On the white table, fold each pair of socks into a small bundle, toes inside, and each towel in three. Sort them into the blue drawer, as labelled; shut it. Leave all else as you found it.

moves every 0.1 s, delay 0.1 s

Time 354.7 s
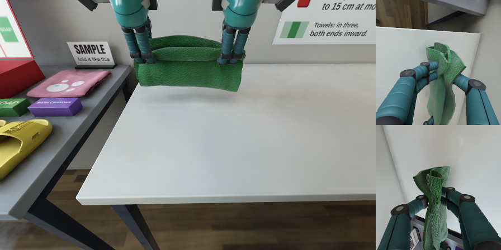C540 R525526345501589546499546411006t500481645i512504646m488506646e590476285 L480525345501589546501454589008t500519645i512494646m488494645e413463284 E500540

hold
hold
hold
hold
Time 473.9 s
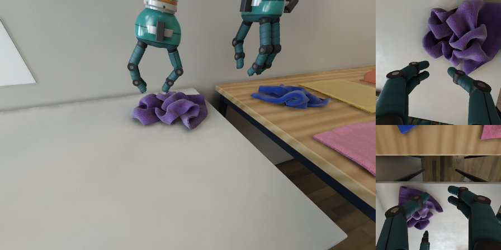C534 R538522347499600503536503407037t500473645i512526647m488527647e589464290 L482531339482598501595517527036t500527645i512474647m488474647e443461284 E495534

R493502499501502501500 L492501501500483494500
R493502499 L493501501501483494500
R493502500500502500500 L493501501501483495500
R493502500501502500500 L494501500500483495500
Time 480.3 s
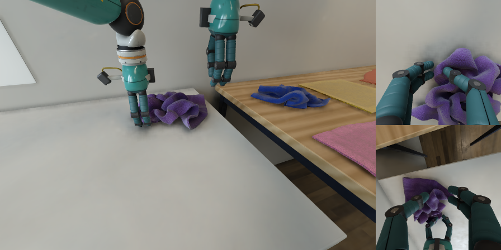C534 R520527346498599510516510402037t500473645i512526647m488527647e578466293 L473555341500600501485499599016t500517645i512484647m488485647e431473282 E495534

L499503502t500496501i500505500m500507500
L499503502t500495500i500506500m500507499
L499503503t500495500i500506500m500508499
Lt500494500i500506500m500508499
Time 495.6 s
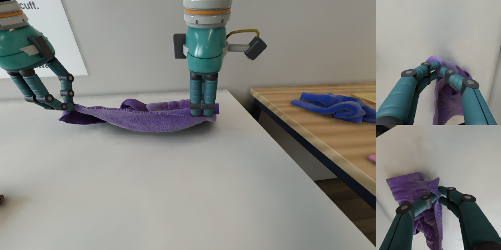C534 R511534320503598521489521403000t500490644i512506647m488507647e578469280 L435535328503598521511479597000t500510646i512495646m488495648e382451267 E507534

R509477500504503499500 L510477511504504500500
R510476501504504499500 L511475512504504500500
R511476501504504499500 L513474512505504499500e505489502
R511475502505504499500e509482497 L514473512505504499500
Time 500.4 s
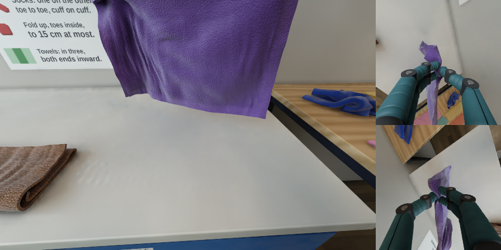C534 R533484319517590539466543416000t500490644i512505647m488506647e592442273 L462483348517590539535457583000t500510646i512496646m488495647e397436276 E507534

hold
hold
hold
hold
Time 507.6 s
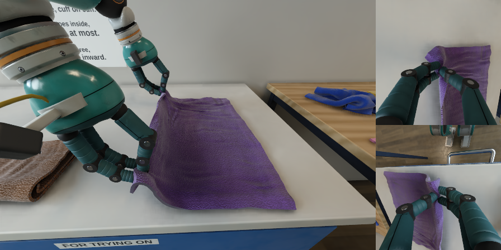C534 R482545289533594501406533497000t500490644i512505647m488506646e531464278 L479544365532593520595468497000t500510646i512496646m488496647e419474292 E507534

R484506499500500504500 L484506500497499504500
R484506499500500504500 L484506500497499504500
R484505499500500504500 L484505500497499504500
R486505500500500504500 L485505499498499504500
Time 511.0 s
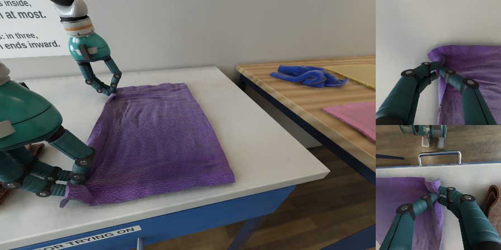C539 R458552282503600501402504479000t500491644i512505647m488506646e526470284 L443551357502600509598496519000t500509646i512496646m488496647e421474282 E497539

R498502500499500504500 L498503500499499504500
hold
hold
hold
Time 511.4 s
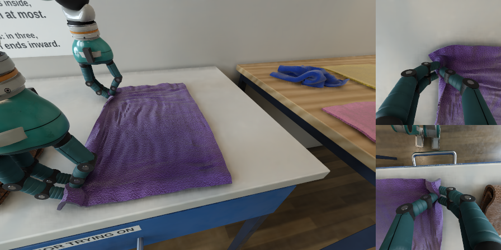C539 R458553282500600500402500479000t500491644i512505647m488506646e528470285 L442552357498600509598500520000t500509646i512496646m488496647e423475282 E497539

hold
hold
R500501500
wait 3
Rt500519490i500484491m500485492 L499500500t500478488i500514493m500517491
R498501500t500505496i500498496m500499497 L498500500t500493495i500500498m500502496
R497501500t500488500i500515499m500515500 L497500499t500511499i500484500m500485499
R496501499t500482502i500519500m500520501 L496500499t500518500i500481501m500483499
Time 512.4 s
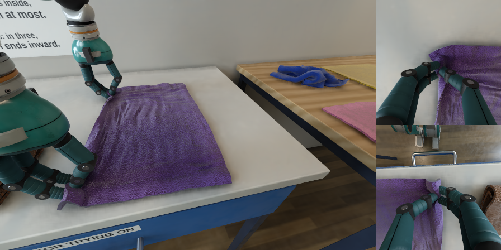C539 R457553282500600500402500479000t500491643i512507646m488507646e527471285 L442552357498600509598500520000t500510645i512494646m488493647e422475282 E497539

R497500499t500480502i500521500m500521501 L496500500t500520501i500478501m500479500
R497499500t500489502i500512501m500512501 L497500499t500512500i500488500m500486500
R497499500t500496500i500505500m500504500 L497500499t500504500i500495500m500493500
R497500500 L497500499t500499500m500499500
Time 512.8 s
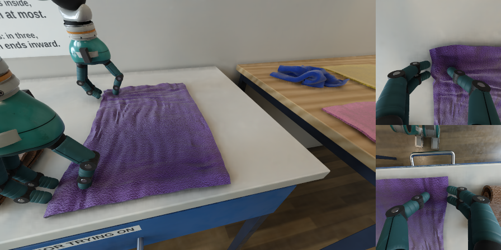C539 R456553282500600500402500479037t500472645i512526646m488527647e526471284 L440552357498600509598500520038t500528645i512474646m488474646e421474282 E497539

R497501499t500501500i500499500 L497501499
R496501499 L497501500
R496500499 L497501500
R497500500 L497501499
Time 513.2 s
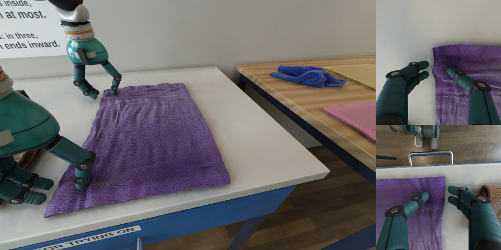C539 R454553282500600500402500479036t500473645i512526646m488527647e525472283 L439552357498600509598500520037t500527646i512474647m488474646e420474282 E497539

R498501500
L499501500
hold
L500501500
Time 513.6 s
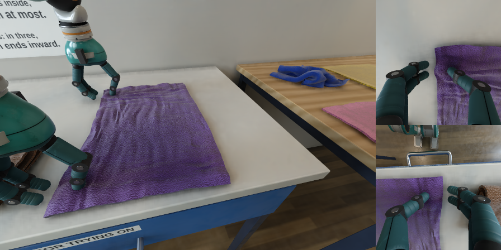C539 R454553281500600500402500479036t500473645i512526646m488527647e524472283 L438552356498600509598500520037t500527646i512474647m488474646e420475281 E497539

hold
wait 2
R501491503500499500500 L501492500499498500500
R503481506500497500500 L501484500499496500500
R505477508500496500500 L501480500499494500500
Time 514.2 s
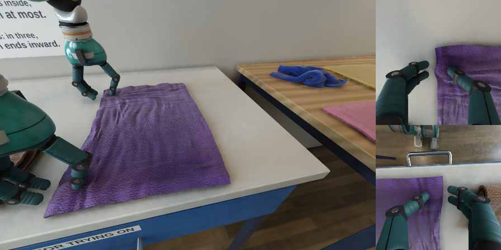C539 R454549283500600500403500477036t500473645i512526646m488527647e525469284 L438549356498600508597500523037t500527646i512474647m488474646e420473282 E497539

R506479508500495500500 L501482499499494499500
R506482510500495500500 L501485499499493499500
R507485511500495500500 L501487499499493500500
R509490513500492500500 L503491499499492500500
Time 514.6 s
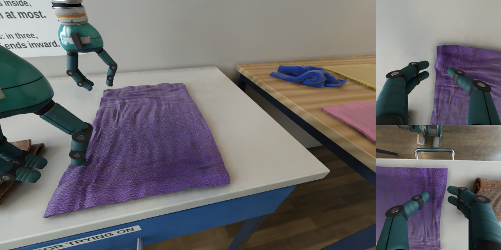C539 R456542286500600500404500471036t500473645i512526646m488526647e529465286 L439543356498600506595500532037t500527646i512474647m488474646e419469282 E497539

R512494515500489500500 L503494499499489500500
R516496517499488500500 L502496498499488499500
R519496520499487500500 L502496497499488499500
R522496523500486500500e520495507 L502496497499487499500
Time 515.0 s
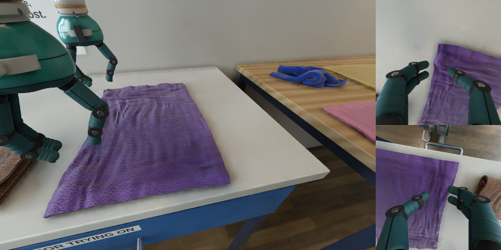C539 R462539293500600500410499456036t500473645i512526646m488526647e536464289 L440540355498600504589500546037t500527646i512474647m488474646e419468282 E497539

R525497525500485500500e522494507 L503496497499486499500
R529497528500485500500 L503496496499485499500
R532498530500484500500 L504497496499485499500
R533497531500483500500 L505498496499484499500
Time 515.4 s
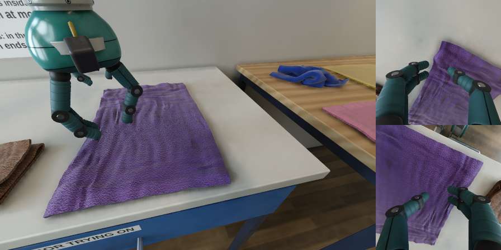C539 R474538305499600500422499437036t500473645i512526646m488526647e547463292 L441539353499600502577499564037t500527646i512474647m488474646e419466282 E497539

R533498531500483500500 L505499495498484499500
R532499532500483500500 L505499495498484499500
R531500531500483500500 L506499496499484499500
R529501529500484500500 L507500496499484500500
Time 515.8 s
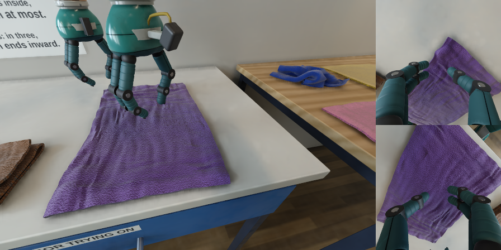C539 R488537318500600499441499420036t500473645i512526646m488526647e557464293 L443538351500600500559500581037t500527646i512474647m488474646e418466282 E497539

R527501529501484500500 L510501496500484500500
R525502528501484500500e510500500 L514502497500485500500
R525504526500484500500e508500500 L515502498500485500500
R523504525500485500500 L517503498500485500500
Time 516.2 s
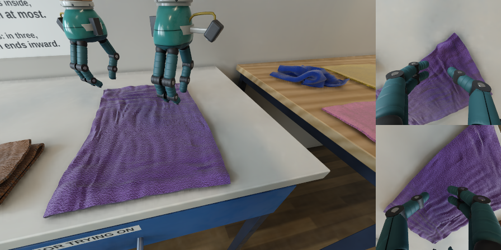C539 R500538331500600500462500408036t500473645i512526646m488526647e563464293 L448539350500600499539500592037t500527646i512474647m488474646e420466282 E497539

R522506524500486500500 L519504498500486500500
R520505523500487500500 L520503499500488500500
R519505521500488500500 L520503500500488500500
R518506519501489500500 L519504500500489500500
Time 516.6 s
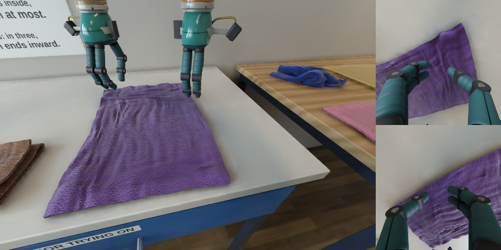C539 R509540341500600499481499402036t500473645i512526646m488526647e564467293 L456540349500600499519501598037t500527646i512474647m488474646e425467284 E497539

R517506518501490500500 L518504499500490500500
R515506517500490500500 L517504499500490500500
R514505516500491500500 L517504500500491500500
R513505516500491500500 L516504500500492500500
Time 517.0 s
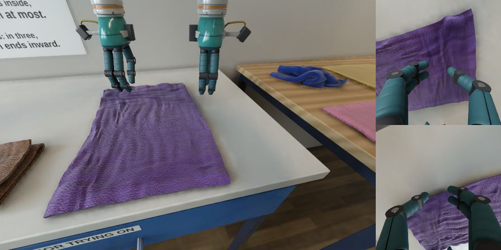C539 R517543349500600499497499400036t500473645i512526646m488526647e563470293 L464542349500600499503501600037t500527646i512474647m488474646e430468285 E497539

R511505514500492500500 L515504499500492500500
R507504508501495500500 L509503500
R502501503 L503501500
hold
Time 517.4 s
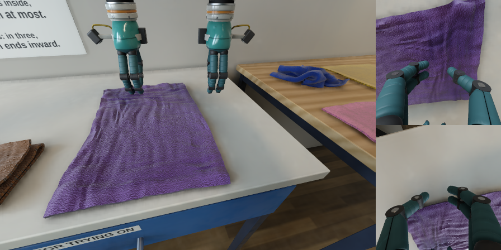C539 R521544353500600500506500400036t500473645i512526646m488526647e562472293 L469543349500600499494501600037t500527646i512474647m488474646e434469285 E497539

hold
hold
hold
B505501504
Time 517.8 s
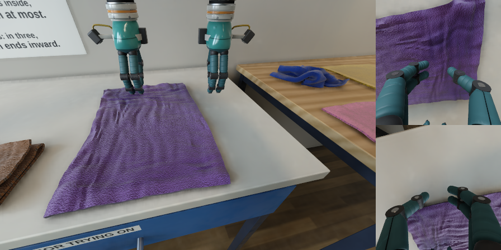C539 R521544353500600500506500400036t500473645i512526646m488526647e562472293 L469543349500600499495501600037t500527646i512474647m488474646e433469285 E497539

B517502514
B532505527
B543507536
B546508539
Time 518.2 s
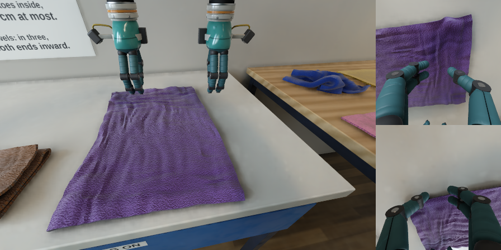C539 R521544353500600500506501400036t500473645i512526646m488526647e562472293 L469543349500600499495501600037t500527646i512474647m488474646e433469285 E497539

B541507534
R500498498500500500500 B527505523
B511502510
hold
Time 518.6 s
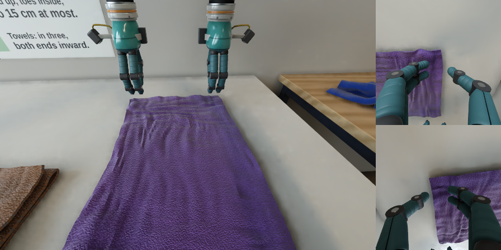C539 R521544353500600499506499400036t500473645i512526646m488526647e562472292 L469543349500600499495501600037t500527646i512474647m488474646e434468284 E497539

R502498497
hold
hold
hold
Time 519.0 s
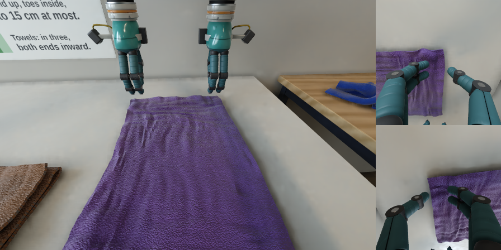C539 R521544353500600500506500400036t500473645i512526646m488526647e562472293 L469543349500600499495501600037t500527646i512474647m488474646e433469285 E497539

hold
hold
hold
hold
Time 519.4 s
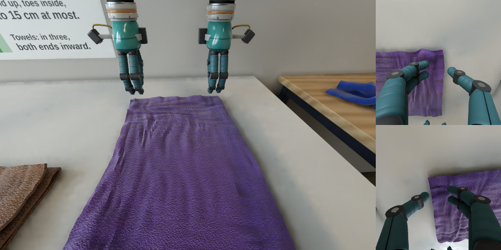C539 R521544353500600500506500400036t500473645i512526646m488526647e562472293 L469543349500600499495501600037t500527646i512474647m488474646e433469285 E497539

E501500
E507500
E513500
E513500
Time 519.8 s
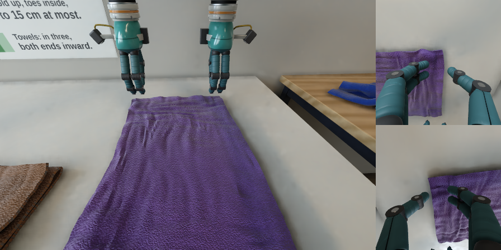C539 R524544353500600500504500400036t500473645i512526646m488526647e563472291 L472543350500600499497501600037t500527646i512474647m488474646e435469287 E498539

hold
hold
hold
hold
hold
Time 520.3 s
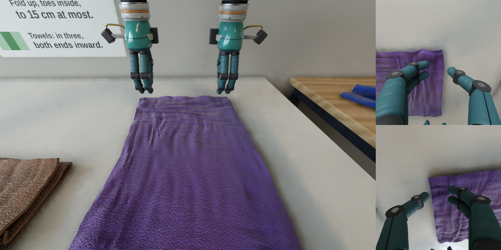C539 R527544352500600500501500400036t500473645i512526646m488526647e565472290 L475543350500600499500501600037t500527646i512474647m488474646e436469289 E500539

hold
R499503501 L500503500
R499507502500501500500 L500507500500501500500
R498511502 L500511499
R498512503500501500500 L501513499
R497512503500502500500 L501513499501501500500
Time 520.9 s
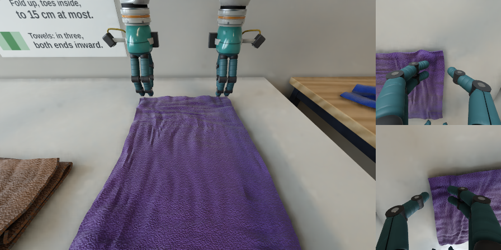C539 R527548353500600500500500400036t500473645i512526646m488526647e561475289 L475546350500600499501501600037t500527646i512474647m488474646e437471289 E500539

R498512503 L501513500
R498511503 L500512500500501500500
R499509502500501500500 L500510499500501500500
R499505501 L500505500
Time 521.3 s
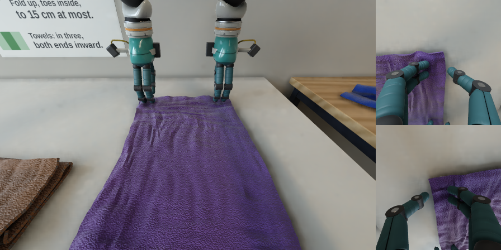C539 R526553354500600500498500400036t500473645i512526646m488526647e557478289 L476552350500600500502500600037t500527646i512474647m488474646e438474288 E500539

hold
hold
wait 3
R500501500 L500501500
R500502500 L500502500
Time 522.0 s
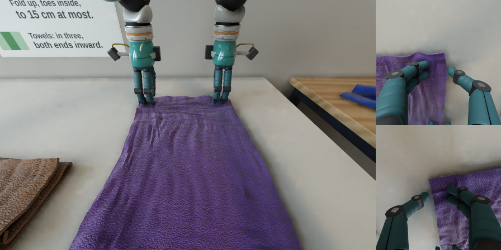C539 R526553354500600500497500400036t500473645i512526646m488526647e556478288 L476553350500600500502500600037t500527646i512474647m488474646e438474288 E500539

R500503500 L500503500
R500503500 L500503500
R500503500 L500503500
R500503500i500501500 L500503500
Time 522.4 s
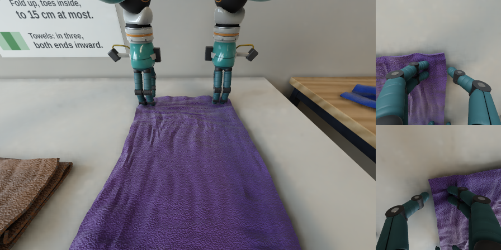C539 R526554354500600500497500400036t500473645i512525646m488526646e555479288 L476553350500600500503500600036t500527646i512474646m488474646e438475288 E500539

L500503500
Ri500501501
hold
Ri500502501 Lm500500501
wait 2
Rt500505500i500496501m500496501 Lt500495500i500504501m500504501
R500502499 L500502499m500505500
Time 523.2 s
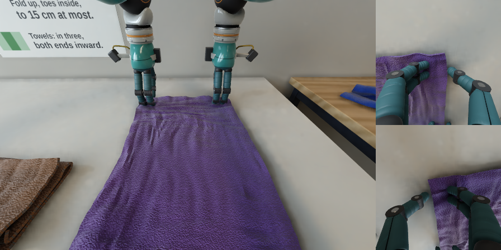C539 R526554354500600499497499400034t500474645i512524646m488525646e555479288 L476554350500600500503500600035t500526646i512475646m488475647e439475288 E500539

R500502498t500505500i500496500m500496500 L500502498t500495500i500504500
R500503498t500505500i500495500m500495500 L500502498t500495500i500505500m500505500
R500502498t500505500i500495500m500495500 L500502498t500495500i500505500m500505500
R500502498t500505500 L500502497t500495500
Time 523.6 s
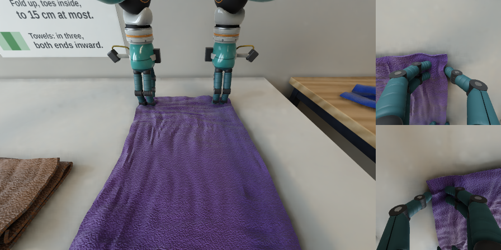C539 R526554353500600499497499400022t500480645i512519646m488520646e558479289 L476554349500600500503500600023t500520646i512481646m488481646e437474288 E500539

R500502498t500505500i500495500m500496500 L499502497t500495500i500504500m500505500
R500502497t500505500i500495500m500495500 L500502498t500495500i500504501
R500503497t500505500 L500502498t500495500i500504501m500504501
R501503497t500505500i500496500m500496500 L499502497t500494500i500504501m500504501
